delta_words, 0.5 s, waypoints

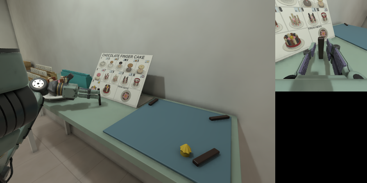R -217 224 635, 93 21 29, 30 0 -96, 34. Base. Camera 295, 1 32 95, 100 -2 0

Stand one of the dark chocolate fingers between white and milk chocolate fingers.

R right 6 up 11 tipnear 11 ccw 4 tipleft 30 B500500500
